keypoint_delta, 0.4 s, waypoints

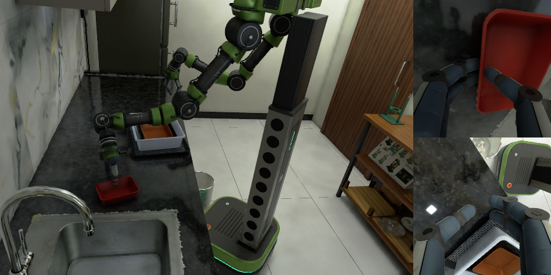R -120 712 1726, 16 98 -6, 91 -17 -37, 18, tips 0 -18 145, 12 17 146, -12 17 147. L -287 812 984, 12 97 -21, 49 -24 -84, 5, tips 0 11 146, 12 -11 147, -12 -11 147. Base. Camera 1709, 6 50 86, 99 -11 0

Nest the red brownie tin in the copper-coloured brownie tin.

R500501500495500501503498498t500501500i500500500m500500500 L499494502499499501504498493t500489495i500509496m500509496 B500500500
